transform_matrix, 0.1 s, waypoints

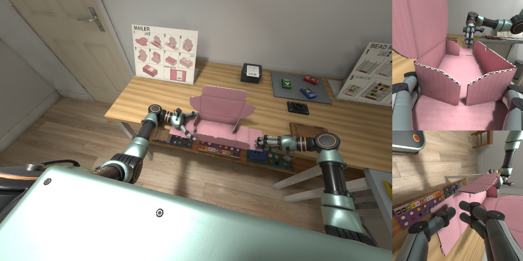R 476 -212 32, 10 82 -57, 7 56 82, 5, tips 0 -12 146, 12 11 147, -12 10 147. L 525 95 24, 3 -98 -20, -100 -3 -1, 126, tips 0 85 140, 12 -66 148, -12 -64 147. Base. Head 13 57. Camera 121 15 619, 52 12 -84, 22 -97 0
right matrix: -0.993 0.065 0.095 0.476 0.116 0.562 0.819 -0.212 0.000 0.825 -0.566 0.032; gripper: 0.005; thumb: 0.000 -0.012 0.146; index: 0.012 0.011 0.147; middle: -0.012 0.010 0.147
left matrix: 0.000 -1.000 0.032 0.525 -0.201 -0.031 -0.979 0.095 0.980 -0.006 -0.201 0.024; gripper: 0.126; thumb: 0.000 0.085 0.140; index: 0.012 -0.066 0.148; middle: -0.012 -0.064 0.147
base: 0.000 0.000 0.000
head: 0.226 1.000

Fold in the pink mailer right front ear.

right matrix: -0.992 0.070 0.104 0.430 0.125 0.610 0.782 -0.192 -0.008 0.789 -0.614 0.032; gripper: 0.006; thumb: 0.000 -0.012 0.145; index: 0.012 0.010 0.147
left matrix: 0.006 -0.999 0.033 0.525 -0.205 -0.034 -0.978 0.095 0.979 -0.001 -0.205 0.022; gripper: 0.117; thumb: 0.000 0.070 0.146; index: 0.012 -0.061 0.149; middle: -0.012 -0.040 0.149
